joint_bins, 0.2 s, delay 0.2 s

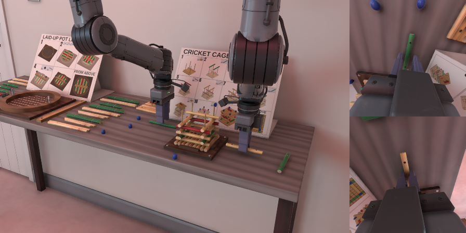R joints -17 4 -13 89 0 -71 105, 296 -182 27, 0 0 -100, -100 2 0, 12. L joints -4 -10 -8 76 33 -70 65, 369 159 32, 0 0 -100, 100 -2 0, 28. Torso joints 650. Base. Camera -629 -400 501, 83 42 -38, 46 -89 1

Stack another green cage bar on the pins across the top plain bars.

127 138 103 154 143 104 138 0 128 128 128 128 128 128 128 75 128 128 128 128
